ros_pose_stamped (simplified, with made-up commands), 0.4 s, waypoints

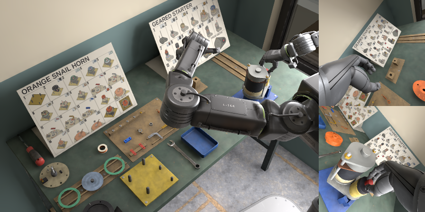R 461 -120 146, 7 -2 -100, 84 53 5, 9, tips 13 29 104, 20 51 105, 5 50 105, -9 36 47, -18 35 43. L 533 237 272, 0 0 -100, -97 26 0, 30, tips 13 -18 105, 20 -60 105, 6 -61 106, -8 -34 56, -18 -33 50. Base. Camera -299 818 1164, 59 -32 -74, -49 -87 -1
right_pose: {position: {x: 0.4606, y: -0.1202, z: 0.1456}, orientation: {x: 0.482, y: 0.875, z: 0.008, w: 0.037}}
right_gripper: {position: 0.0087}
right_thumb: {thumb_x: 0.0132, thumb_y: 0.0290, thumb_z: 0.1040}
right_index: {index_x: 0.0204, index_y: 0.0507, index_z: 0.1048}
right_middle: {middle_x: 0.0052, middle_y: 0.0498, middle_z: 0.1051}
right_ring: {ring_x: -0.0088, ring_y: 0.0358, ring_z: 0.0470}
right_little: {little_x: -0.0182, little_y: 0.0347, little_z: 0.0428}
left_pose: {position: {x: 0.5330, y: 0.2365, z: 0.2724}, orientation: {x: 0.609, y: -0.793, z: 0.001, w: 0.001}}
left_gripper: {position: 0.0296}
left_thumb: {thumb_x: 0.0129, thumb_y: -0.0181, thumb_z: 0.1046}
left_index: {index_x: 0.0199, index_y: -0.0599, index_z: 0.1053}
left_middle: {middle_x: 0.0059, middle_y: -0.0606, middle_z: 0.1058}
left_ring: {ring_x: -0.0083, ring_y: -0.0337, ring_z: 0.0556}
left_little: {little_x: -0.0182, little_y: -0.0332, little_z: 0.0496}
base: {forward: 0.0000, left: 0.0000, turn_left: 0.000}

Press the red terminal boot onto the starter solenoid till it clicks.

right_pose: {position: {x: 0.4603, y: -0.1200, z: 0.1472}, orientation: {x: 0.482, y: 0.875, z: 0.009, w: 0.037}}
right_gripper: {position: 0.0189}
right_thumb: {thumb_x: 0.0131, thumb_y: 0.0220, thumb_z: 0.1043}
right_index: {index_x: 0.0207, index_y: 0.0583, index_z: 0.1051}
right_middle: {middle_x: 0.0053, middle_y: 0.0574, middle_z: 0.1053}
right_ring: {ring_x: -0.0089, ring_y: 0.0359, ring_z: 0.0479}
right_little: {little_x: -0.0176, little_y: 0.0340, little_z: 0.0432}
left_pose: {position: {x: 0.5325, y: 0.2365, z: 0.2724}, orientation: {x: 0.609, y: -0.793, z: 0.002, w: 0.001}}
left_thumb: {thumb_x: 0.0129, thumb_y: -0.0173, thumb_z: 0.1045}
left_index: {index_x: 0.0199, index_y: -0.0594, index_z: 0.1053}
left_middle: {middle_x: 0.0059, middle_y: -0.0608, middle_z: 0.1059}
left_ring: {ring_x: -0.0083, ring_y: -0.0337, ring_z: 0.0557}
left_little: {little_x: -0.0184, little_y: -0.0334, little_z: 0.0492}
base: {forward: 0.0000, left: -0.0001, turn_left: 0.000}
